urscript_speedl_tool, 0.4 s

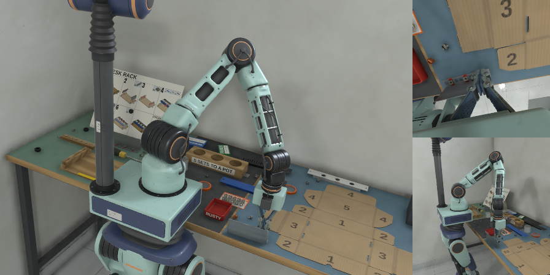R 276 936 1169, 0 100 -1, 93 0 -37, 0. Base. Camera 962, 4 45 89, 100 -9 0

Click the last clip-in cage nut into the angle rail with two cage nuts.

speedl(in_tool([-0.002, -0.002, -0.147, -0.03, -0.03, -0.22]), a=5)
rq_move(200)
set_base([0.000, 0.000, 0.000])
